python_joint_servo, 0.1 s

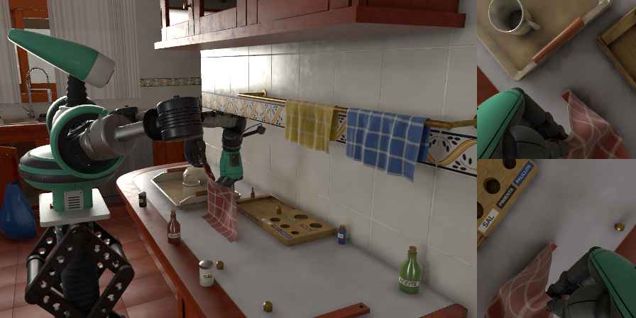R joints 120 55 -119 107 113 -71 135, 452 -143 210, 0 77 -64, -1 -64 -77, 0, tips 14 47 124, 22 52 126, 3 47 126, -12 46 122, -28 49 109. L joints 84 46 -75 106 94 -89 148, 451 67 217, -1 -77 -64, 0 -64 77, 0, tips 15 -43 124, 22 -51 126, 3 -46 125, -12 -47 122, -28 -49 109. Torso joints 338. Base. Camera -86 -1313 591, 43 87 -23, 90 -45 -1
right.servo_j([2.099, 0.955, -2.082, 1.874, 1.971, -1.231, 2.363])
right.gripper.move(0.000)
right.move_thumb(0.014, 0.047, 0.124)
right.move_index(0.022, 0.052, 0.126)
right.move_middle(0.003, 0.047, 0.126)
right.move_ring(-0.012, 0.046, 0.122)
right.move_little(-0.028, 0.049, 0.109)
left.servo_j([1.468, 0.804, -1.312, 1.843, 1.645, -1.547, 2.589])
left.gripper.move(0.000)
left.move_thumb(0.015, -0.043, 0.124)
left.move_index(0.022, -0.051, 0.126)
left.move_middle(0.003, -0.046, 0.125)
left.move_ring(-0.012, -0.047, 0.122)
left.move_little(-0.028, -0.049, 0.109)
torso.move(0.338)
base.move(0.000, 0.000, 0.000)

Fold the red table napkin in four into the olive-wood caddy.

right.servo_j([2.054, 0.920, -2.083, 1.815, 1.963, -1.203, 2.336])
right.move_thumb(0.021, 0.082, 0.102)
right.move_index(0.018, 0.028, 0.115)
right.move_middle(0.005, 0.036, 0.119)
right.move_ring(-0.012, 0.047, 0.122)
left.servo_j([1.450, 0.774, -1.326, 1.780, 1.617, -1.527, 2.552])
left.move_thumb(0.020, -0.080, 0.103)
left.move_index(0.018, -0.027, 0.114)
left.move_middle(0.005, -0.036, 0.118)
